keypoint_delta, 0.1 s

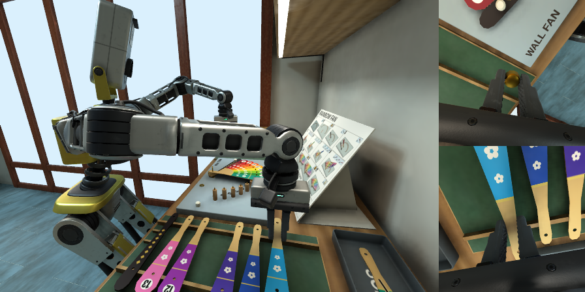R 115 311 375, 0 100 0, -96 0 27, 15. L 24 248 980, 0 100 0, -100 0 -1, 20. Base. Camera 1186, -1 27 96, 100 4 0

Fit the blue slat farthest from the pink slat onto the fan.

R496461514485500505514500496 L500500500519500500481500500 B500500500
